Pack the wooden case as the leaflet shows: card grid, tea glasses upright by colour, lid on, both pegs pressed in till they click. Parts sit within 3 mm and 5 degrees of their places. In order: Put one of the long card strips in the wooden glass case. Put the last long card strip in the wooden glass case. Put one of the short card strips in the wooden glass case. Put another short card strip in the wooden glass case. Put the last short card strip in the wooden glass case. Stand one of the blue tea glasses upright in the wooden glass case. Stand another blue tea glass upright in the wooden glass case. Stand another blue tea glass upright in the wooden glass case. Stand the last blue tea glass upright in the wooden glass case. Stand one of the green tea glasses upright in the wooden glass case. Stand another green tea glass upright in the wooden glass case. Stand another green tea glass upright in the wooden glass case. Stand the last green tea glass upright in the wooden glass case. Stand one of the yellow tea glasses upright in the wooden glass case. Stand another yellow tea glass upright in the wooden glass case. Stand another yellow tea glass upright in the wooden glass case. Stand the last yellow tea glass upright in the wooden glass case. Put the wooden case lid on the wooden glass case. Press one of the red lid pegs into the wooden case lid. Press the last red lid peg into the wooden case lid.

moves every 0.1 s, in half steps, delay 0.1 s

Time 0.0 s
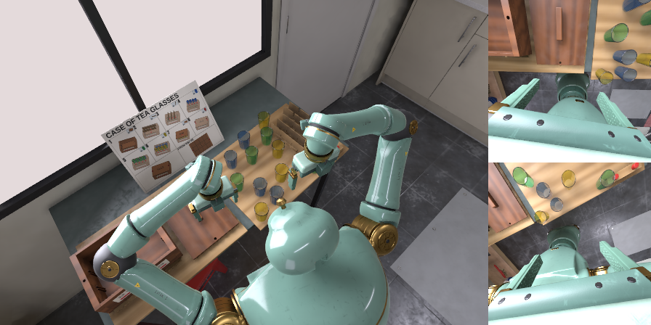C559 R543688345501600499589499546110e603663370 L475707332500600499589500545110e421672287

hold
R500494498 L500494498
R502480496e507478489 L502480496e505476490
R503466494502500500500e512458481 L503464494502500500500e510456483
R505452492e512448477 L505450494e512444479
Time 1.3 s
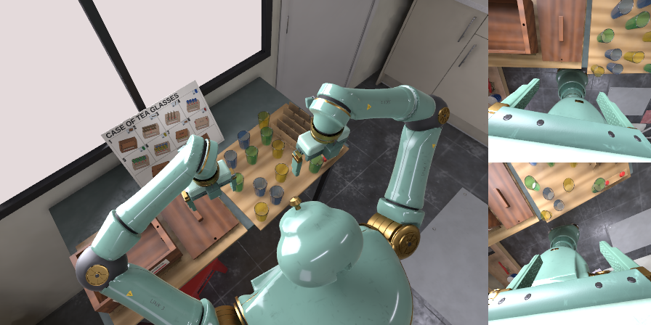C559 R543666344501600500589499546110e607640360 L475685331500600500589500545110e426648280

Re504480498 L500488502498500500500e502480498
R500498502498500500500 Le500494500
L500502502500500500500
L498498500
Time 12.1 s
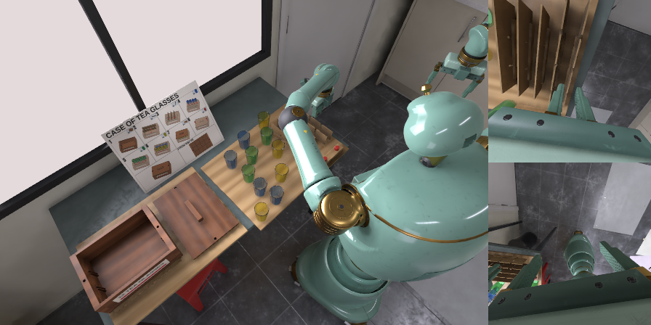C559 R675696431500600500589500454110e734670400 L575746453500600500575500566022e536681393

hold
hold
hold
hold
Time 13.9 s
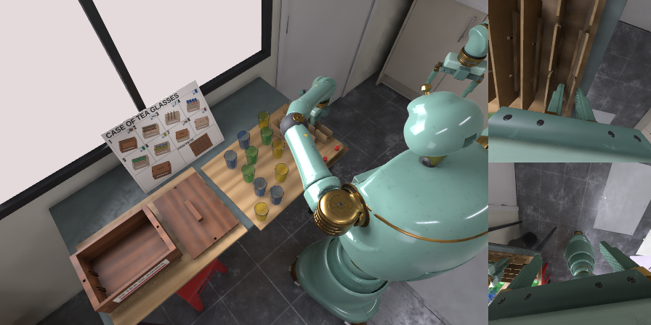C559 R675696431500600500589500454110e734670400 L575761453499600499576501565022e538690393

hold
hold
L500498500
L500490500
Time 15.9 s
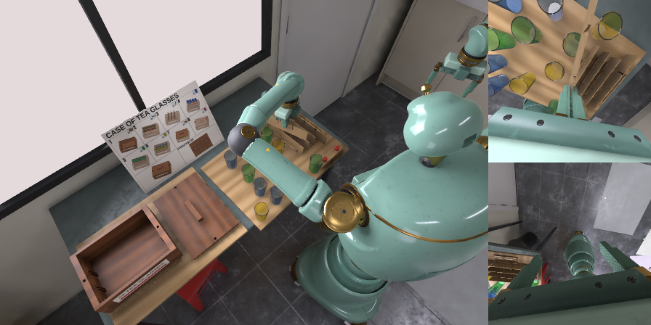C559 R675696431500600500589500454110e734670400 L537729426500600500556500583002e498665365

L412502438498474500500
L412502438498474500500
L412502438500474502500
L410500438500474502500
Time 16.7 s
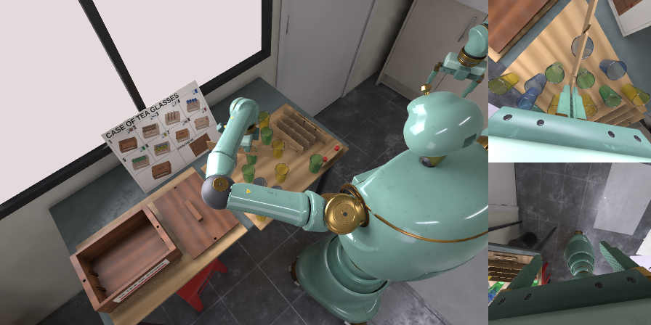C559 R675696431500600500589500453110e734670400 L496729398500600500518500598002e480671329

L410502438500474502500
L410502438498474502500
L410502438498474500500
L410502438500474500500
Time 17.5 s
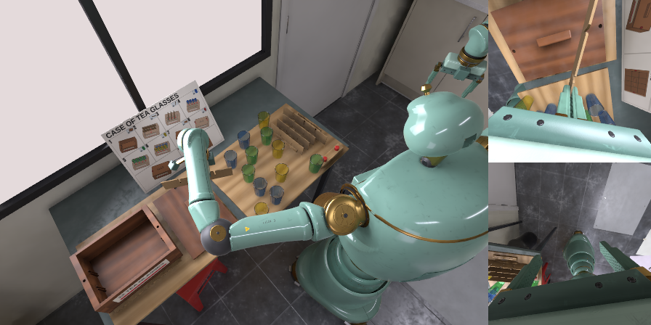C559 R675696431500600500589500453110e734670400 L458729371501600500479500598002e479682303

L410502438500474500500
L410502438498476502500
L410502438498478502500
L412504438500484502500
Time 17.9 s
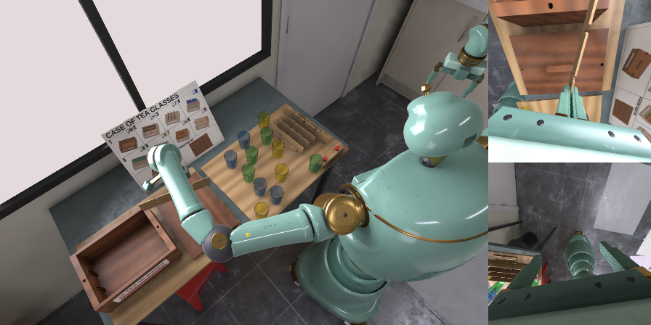C559 R675696431500600500589500453110e734670400 L439729358501600500461500592002e480684299

L416506441500490502500
L431512450498494502500
L453520467498496504500
L476520483
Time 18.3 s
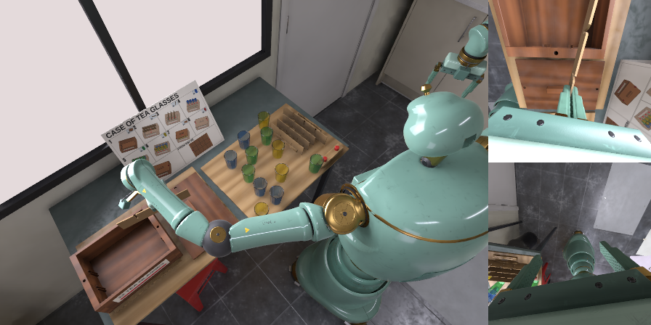C559 R675696431500600500589500454110e734670400 L423731347502600500455500589002e480683302

L491510493500500502500
L496502496
hold
hold
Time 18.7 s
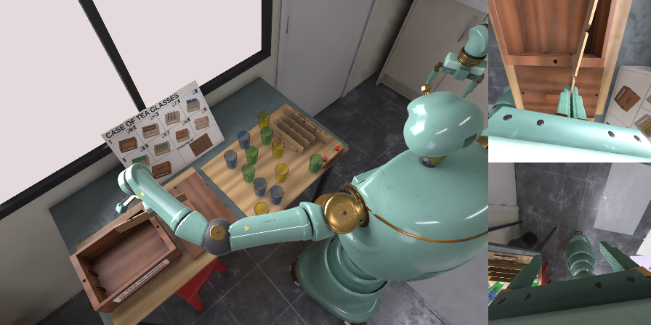C559 R675696431500600500589500453110e734670400 L420733345500600500454500589002e479683303

B499502500
B497508500
B494517500
B491525500
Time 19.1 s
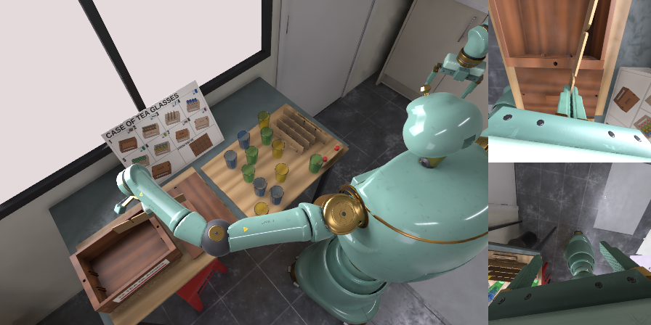C559 R674697430500600500589500454110e733670399 L419733344500600500454500589002e478683302

B488532499
B486536499
B486538500
B486538500
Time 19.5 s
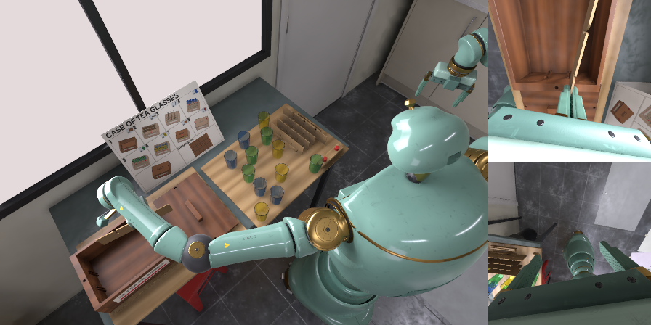C559 R662696419500600500588500453110e722670390 L407733334500600500455500589002e467683293

B487535499
B488531500
B491524500
B494516500
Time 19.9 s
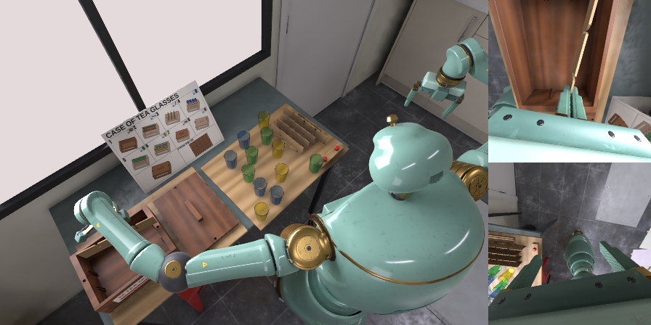C559 R650696409500600500588500453110e710670379 L395733323501600500455500589002e455683282

hold
hold
hold
hold
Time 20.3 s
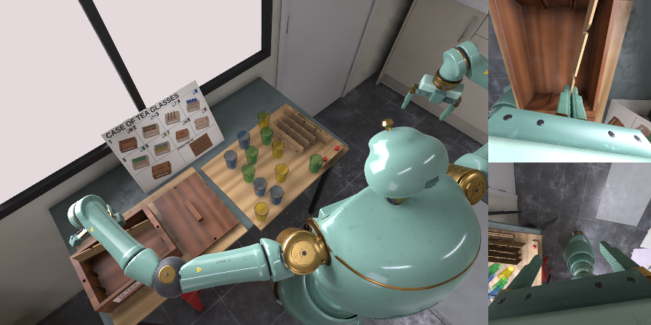C559 R648696407500600500588500453110e707670376 L393733322500600500455500589002e452683279

hold
hold
L502498500
hold
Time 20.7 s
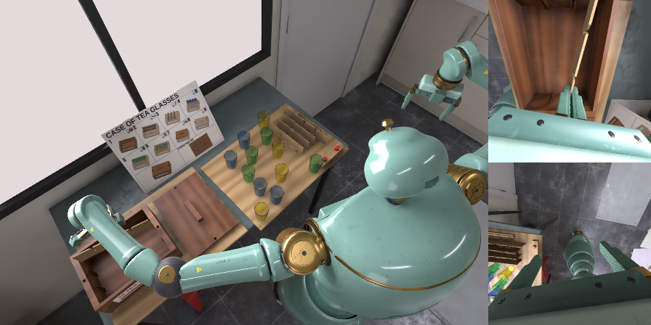C559 R648696407500600500588500453110e707670376 L393733322500600500455500589002e452683279

hold
hold
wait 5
L499506494
L495514487498500502500
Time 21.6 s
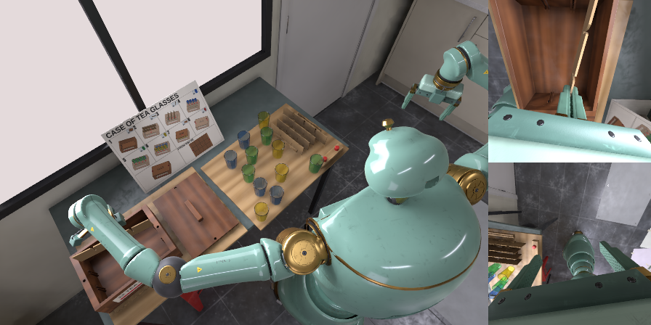C559 R648696407500600500588500453110e707670376 L393733322500600500455500589002e452683279

L495520489498496502500
L498522498500490500500
L498522504500480500500
L495522508500474500500
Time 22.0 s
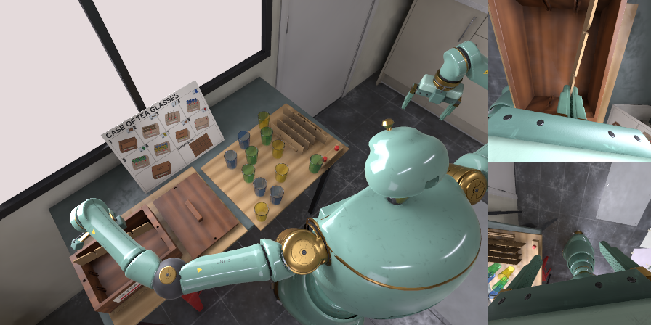C559 R648696407500600500588500453110e707670376 L392738320500600499451501587002e452684279

L497524506500478500500
L498524502500486502500
L500528500
L500536500
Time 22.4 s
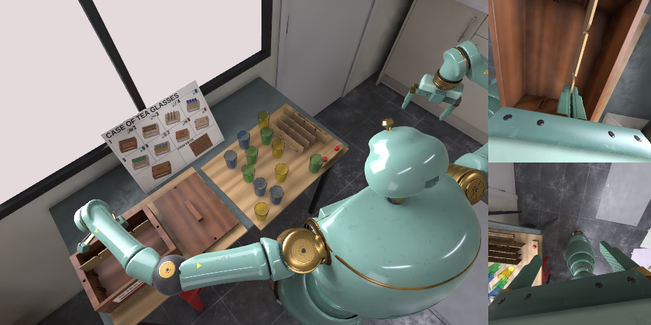C559 R648696408500600500588500453110e707670376 L391743322500600499438501579002e451685281

L500548500
L500556500
L500550500502500500500
L500536500
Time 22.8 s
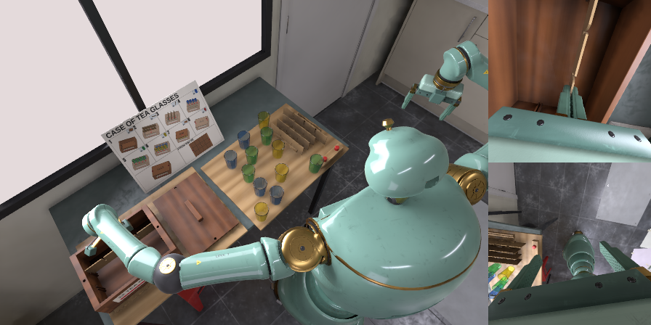C559 R648696408500600500588500453110e707670376 L391753322500600499438501579002e451686282

L500518500
hold
hold
L500500498500500500520
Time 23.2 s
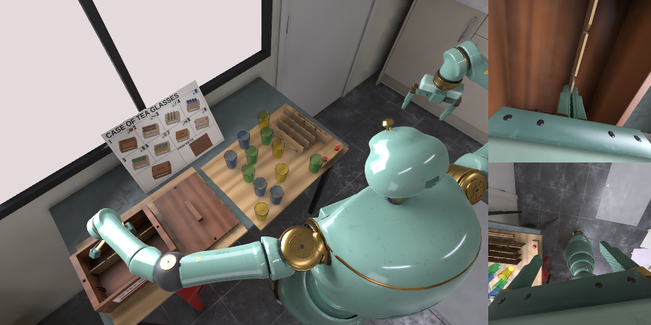C559 R648696408500600500588500453110e707670376 L391759322500600500438500579002e451687283

hold
hold
L500498500
L500494500
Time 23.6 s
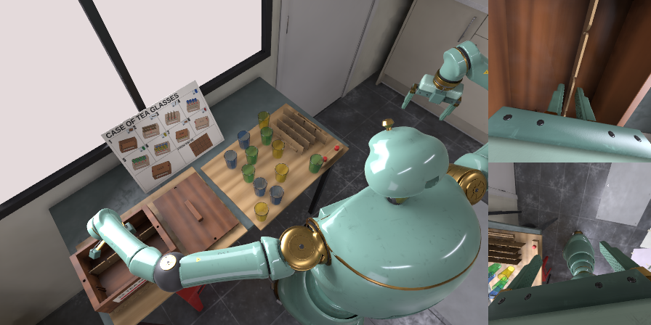C559 R648696407500600500588500453110e707670376 L391759321500600499438500579022e451687283

L500472500
L504446500
L515424508
L530416517
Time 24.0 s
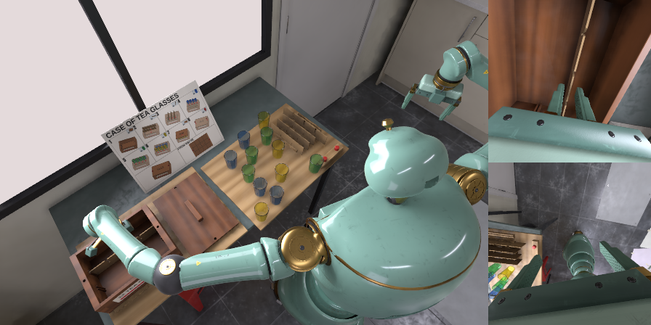C559 R648696408500600500588500453110e707670376 L392751322499600500438500578022e451686281

L556434536498502498500
L579460553498506498500
L588482560500514500500
L592494562500520498500
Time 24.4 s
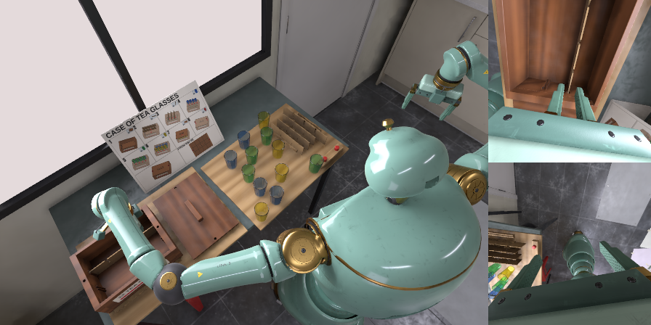C559 R648696408500600500588500453110e707670376 L405738331499600499441500581022e452685276

L594498560498524498500
L596500562498526498500
L598500563500528498500
L596500562500530498500
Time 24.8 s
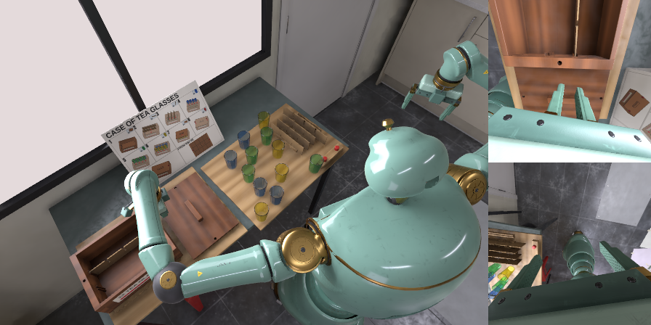C559 R648696408500600500588500453110e707670376 L425738345499600499456500590022e452685277

Re498500500 L594500562500530498500e494482540
L596500562500530498500e493476548
L594498562500530498500
L594500562500530498500
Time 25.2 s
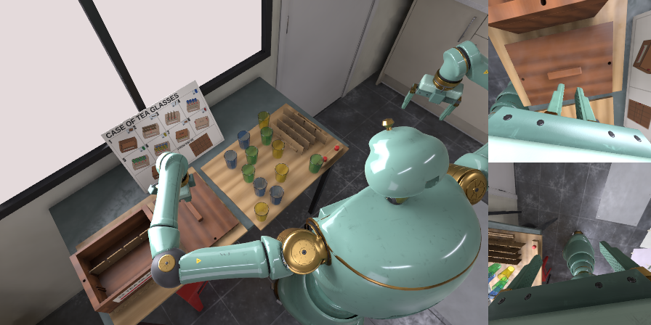C559 R648696408500600500588500453110e707670376 L445738358498600499478501598022e451682285

L594500562500530498500
L596500560500530498500
L594500560500530498500
L594500562500530498500
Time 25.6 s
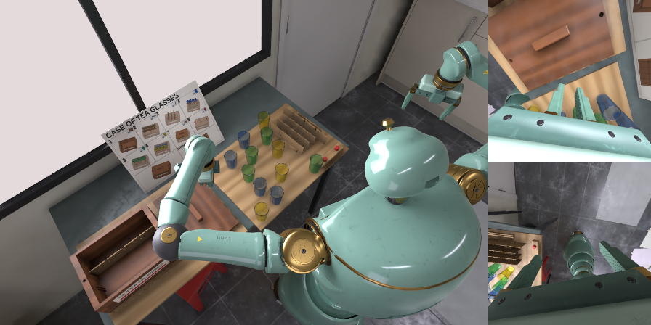C559 R648696408500600500588500453110e707670376 L466738372499600499500501600022e451678299

L594500562500530500500
L594500562500528500500
L594500562500530498500
L592498560500530498500
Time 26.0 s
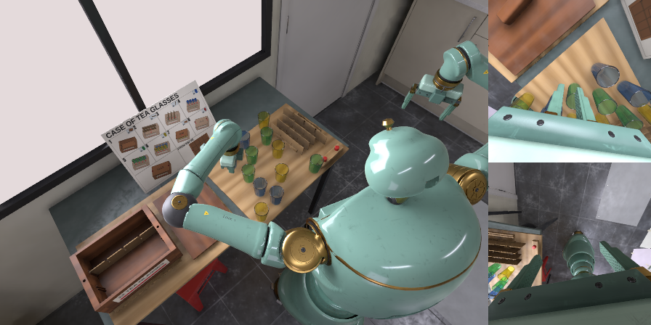C559 R648696408500600500588500453110e707670376 L486738386498600499523502597022e455675319

L592500560500530498500
L594500562502530498500
L594500562502528500500
L592498562502528500500
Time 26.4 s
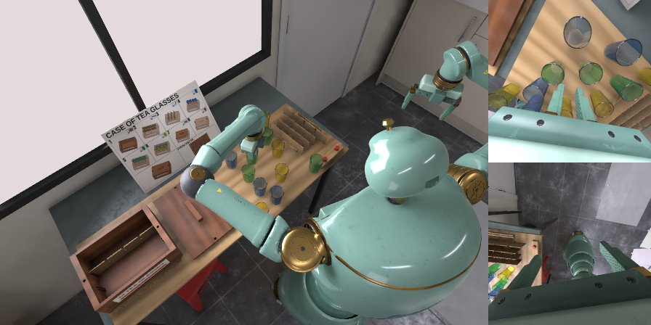C559 R648696408500600500588500453110e707670376 L506738400499600499544502590022e465674338

L592498562502530498500
L592500562500530498500
L592500562500528500500
L592500562502528500500
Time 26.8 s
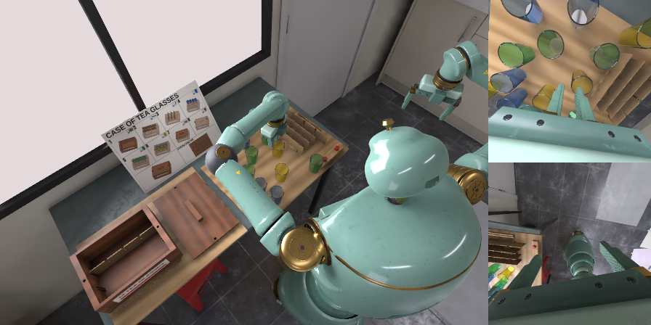C559 R648696408500600500588500453110e707670376 L526738414499600498563502578022e481675355

L592504562502524500500
L590510560502518500500
L584526557502512498500
L573540550
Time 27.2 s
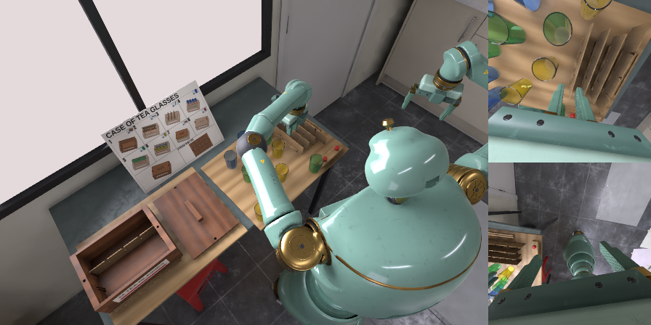C559 R648696408500600500588500453110e707670376 L546740427499600498575502567022e502678367

L547548533502502500500
L519546514
L504528504
hold
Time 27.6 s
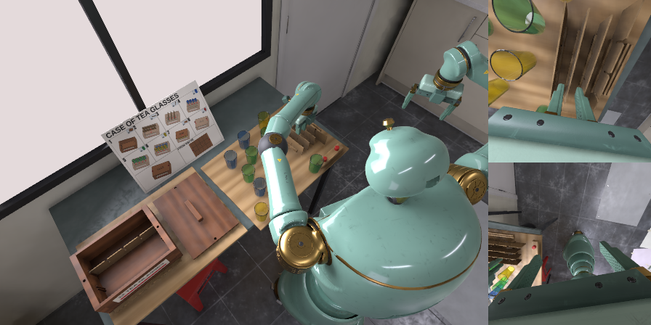C559 R648697408500600500588500453110e707670376 L555749433499600498576502565022e518686371

hold
hold
L498500500 B502496500
B506485499
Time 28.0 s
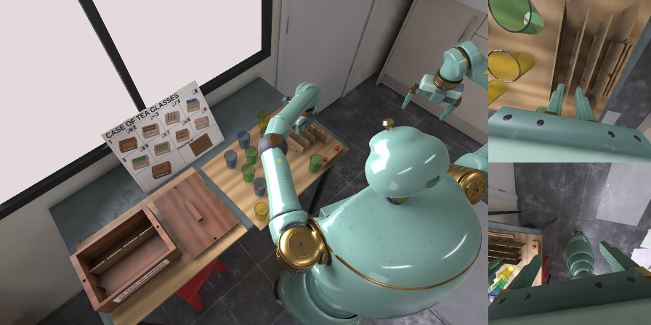C559 R648696408500600500588500453110e707670376 L555750433499600499576501565022e518687371

B511472498
B514465498
B514466498
L498498498 B510476499
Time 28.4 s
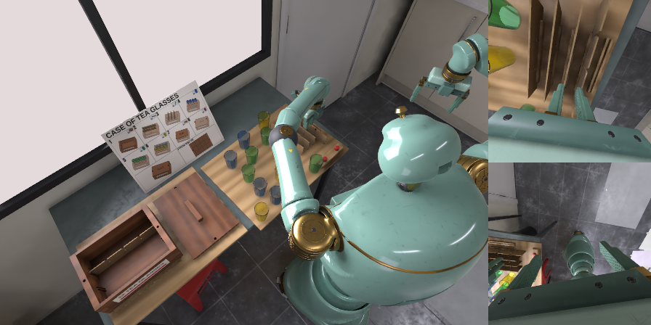C559 R659697417500600500588500453110e715670383 L566750442499600499576502565022e527687379

hold
hold
hold
hold
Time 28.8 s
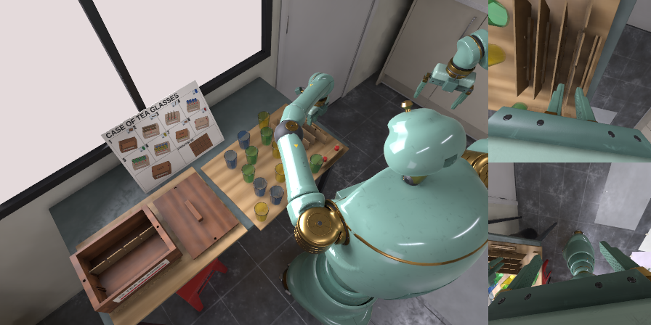C559 R661696419500600500588500453110e720670388 L569750445499600499576501565022e532687384

hold
hold
hold
hold
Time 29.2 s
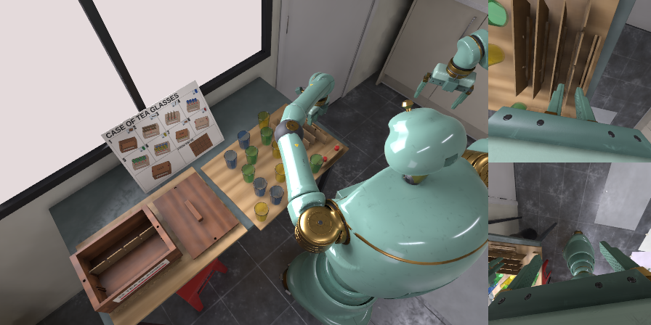C559 R662697419500600500588500453110e721670388 L569750445499600499576501565022e532687384

hold
hold
hold
hold
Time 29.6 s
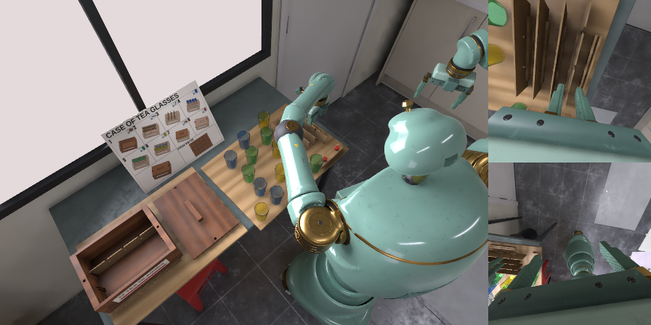C559 R662697419500600500588500453110e720670388 L569750445499600499576501565022e532687384

L498516504
L495534508
L495540506
L496538502502498500500
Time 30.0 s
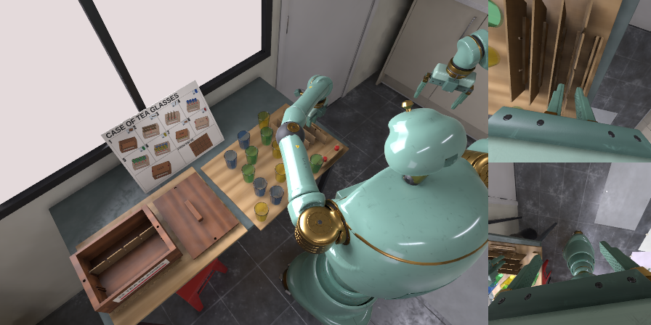C559 R662697419500600500588500453110e720670388 L569755446499600499576501565022e533689384

L498532500
L500522500
L502512500
hold
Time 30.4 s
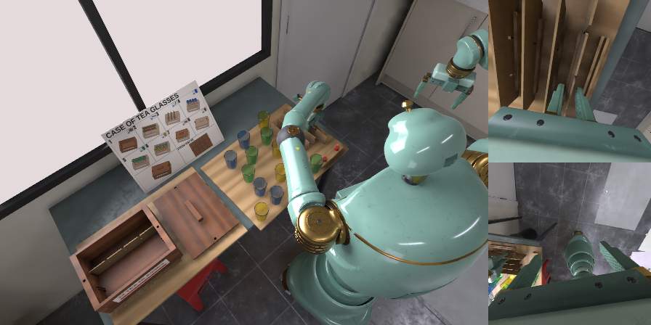C559 R662696419500600500588500453110e720670388 L568761446499600500576501566022e534693384

hold
hold
L498498498500500500478
hold
hold
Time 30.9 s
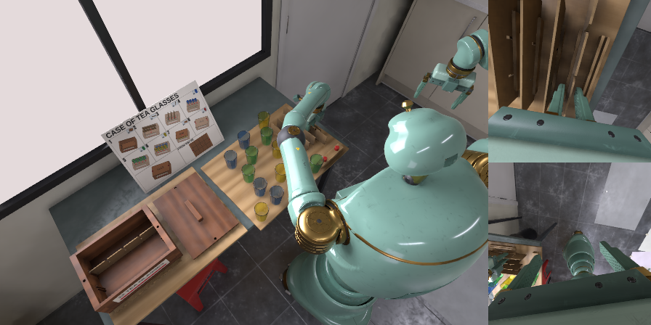C559 R662696419500600500588500453110e720670388 L568761446499600500576501566005e534694384

L500498500
L500490500
L500474498
L500454498
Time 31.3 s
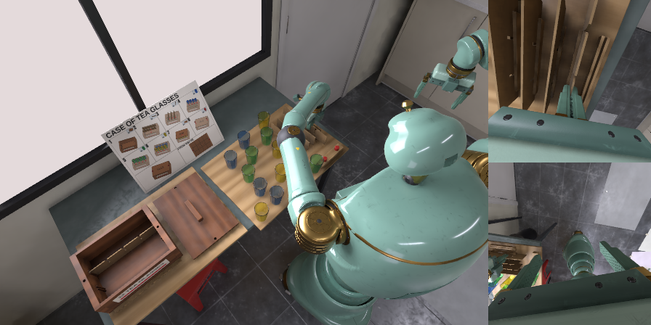C559 R662697419500600500588500453110e720670388 L568761446499600500576501565002e534693384

L500432498
L496414496
L491404489
L474408477
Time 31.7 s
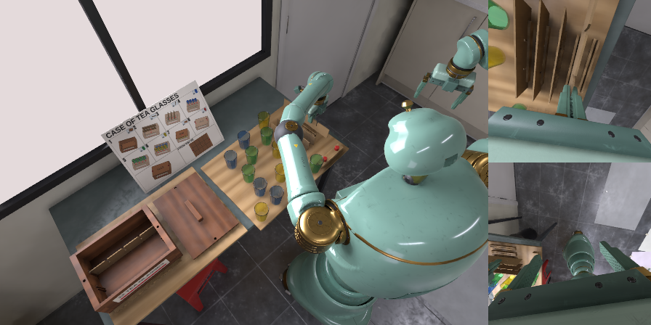C559 R662697419500600500588500453110e720670388 L568747446499600500576501566002e531686384

L452424459e426440478
L432446442498496500500e405450468
L421470433498492498500
L419486431498488498500
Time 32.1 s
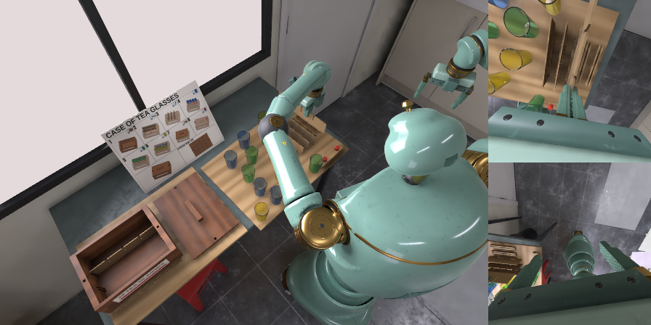C559 R662697419500600500588500453110e720670388 L561731440499600501575501566002e516674379

L417496429496482500500
L417500429496480502500
L415500429498478502500
L415500429498478500500
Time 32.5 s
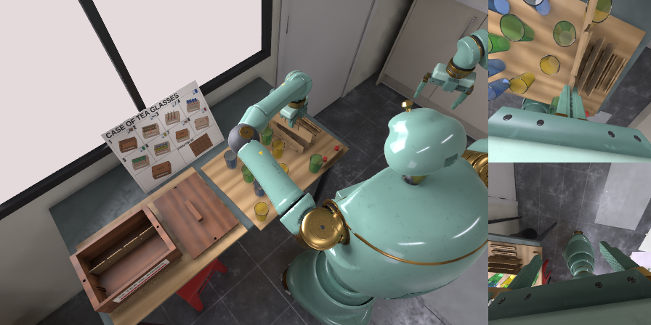C559 R662697419500600500588500453110e721670387 L541728423499600500566500575002e495670367

L417502429498478500500
L417502429498476500500
L417500429498476500500
L417500431498478500500
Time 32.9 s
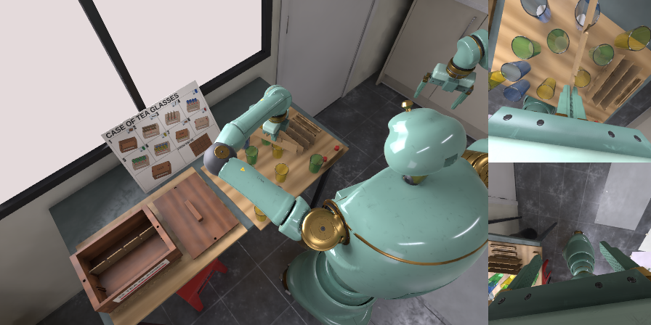C559 R662697419500600500588500453110e720670388 L522728408499600501553500585002e479669349

L415502431498478502500
L415502429498476502500
L417502429498476500500
L417500429498476500500
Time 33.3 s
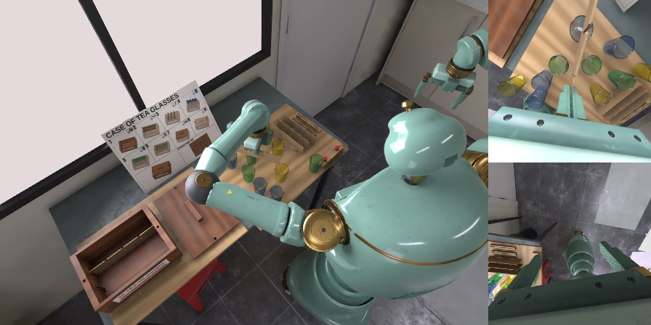C559 R662697419500600500588500453110e720670388 L504728393499600500537500593002e469670329

L417500429498478500500
L417502431498478502500
L415502431498476502500
L417502429498476500500
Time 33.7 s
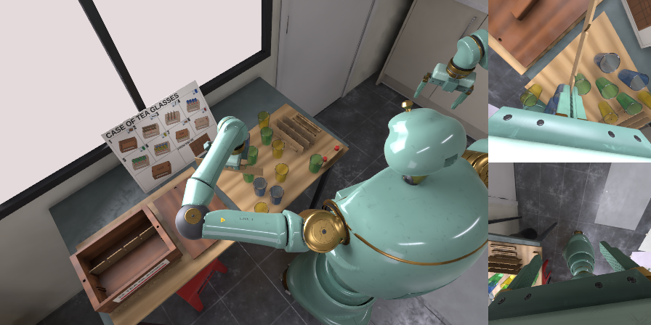C559 R662696419500600500588500453110e720670388 L489728380500600500523500597002e464676308

L417502429498478500500
L417502431498478502500
L415502431500476502500
L415500431500476502500
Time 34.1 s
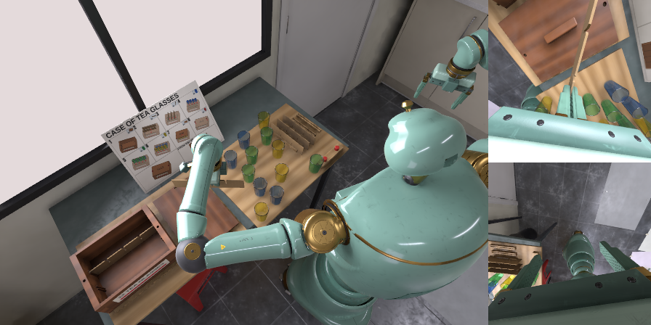C559 R662696419500600500588500453110e721670387 L468728363500600500504500600002e465683291

L415500429498478502500
L417502429498478502500
L417502429498476500500
L415500429500476500500e513518473
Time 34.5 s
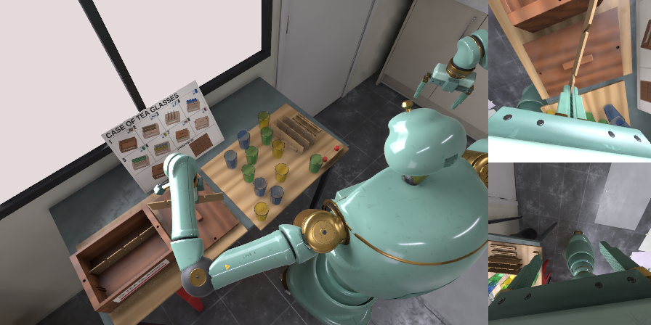C559 R662696419500600500588500453110e721670387 L450728348499600500487500599002e468688279

L415500429500478502500e510520477
L415502429498478502500e507514487
L417502429498478502500
L417502429500478502500
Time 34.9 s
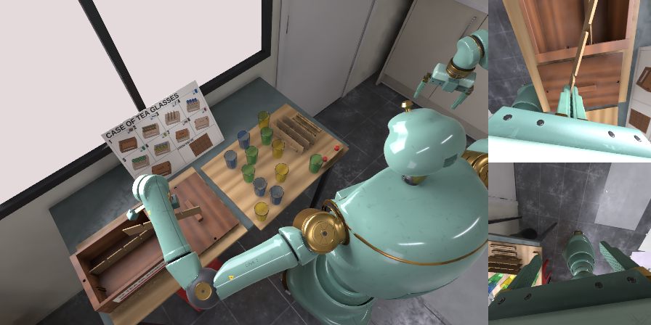C559 R662696419500600500588500453110e720670388 L434728334500600500472500596002e471692274

L415502429500482502500
L417502431498486502500
L421504433498490502500
L432508442498494504500
